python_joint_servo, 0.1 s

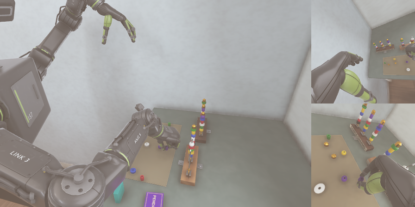R joints 72 37 -83 97 50 -58 61, 555 -86 40, -3 17 -98, 99 17 0, 2, tips 15 35 125, 16 59 126, 7 44 69, -10 40 62, -22 40 56. L joints 137 39 -89 101 -81 96 -118, 425 141 438, 0 0 -100, -100 0 0, 96, tips 15 12 123, 21 -106 124, 4 -106 125, -13 -107 122, -28 -104 102. Torso joints 372. Base. Camera 393 -632 544, 19 86 -47, 97 -24 -4
right.servo_j([1.258, 0.644, -1.454, 1.690, 0.865, -1.015, 1.070])
right.gripper.move(0.002)
right.move_thumb(0.015, 0.035, 0.125)
right.move_index(0.016, 0.059, 0.126)
right.move_middle(0.007, 0.044, 0.069)
right.move_ring(-0.010, 0.040, 0.062)
right.move_little(-0.022, 0.040, 0.056)
left.servo_j([2.393, 0.687, -1.555, 1.766, -1.412, 1.670, -2.053])
left.gripper.move(0.096)
left.move_thumb(0.015, 0.012, 0.123)
left.move_index(0.021, -0.106, 0.124)
left.move_middle(0.004, -0.106, 0.125)
left.move_ring(-0.013, -0.107, 0.122)
left.move_little(-0.028, -0.104, 0.102)
torso.move(0.372)
base.move(0.000, 0.000, 0.000)

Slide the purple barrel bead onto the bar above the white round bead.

right.servo_j([1.333, 0.667, -1.408, 1.685, 0.976, -1.070, 0.993])
right.gripper.move(0.000)
right.move_thumb(0.015, 0.039, 0.124)
right.move_index(0.016, 0.055, 0.125)
right.move_middle(0.007, 0.043, 0.070)
right.move_little(-0.021, 0.040, 0.056)
